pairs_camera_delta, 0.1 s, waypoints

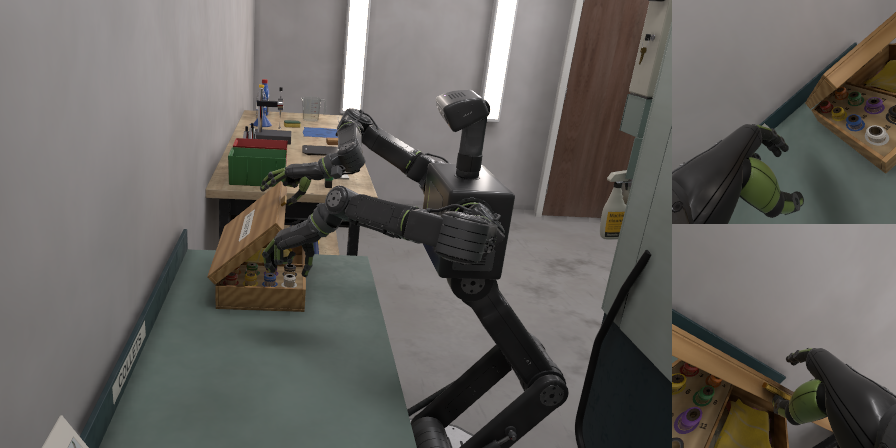R -143 -69 1706, -47 80 36, -88 -47 -8, 64, tips 16 36 124, 22 114 121, 10 117 123, -10 42 58, -21 41 53. L -110 105 1427, -14 90 42, 98 18 -6, 60, tips 15 -9 124, 23 -84 125, 6 -84 125, -10 -40 66, -22 -40 59. Base. Camera 792, 7 -94 -35

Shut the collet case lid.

R: position x=+15 y=+19 z=+8 rotation rx=+0.0 ry=+0.1 rz=+0.0 grip=-3 thumb thumb_x=+1 thumb_y=+1 thumb_z=+0 index index_x=+0 index_y=+0 index_z=+0 middle middle_x=+0 middle_y=+0 middle_z=+0 ring ring_x=+0 ring_y=+0 ring_z=+0 little little_x=+0 little_y=+0 little_z=+0 | L: position x=+0 y=+0 z=+0 grip=-1 thumb thumb_x=+0 thumb_y=+0 thumb_z=+0 index index_x=+0 index_y=+0 index_z=+0 middle middle_x=+0 middle_y=+0 middle_z=+0 ring ring_x=+0 ring_y=+0 ring_z=+0 little little_x=+0 little_y=+0 little_z=+0 | base forward=+0 left=+0 turn_left=+0.0
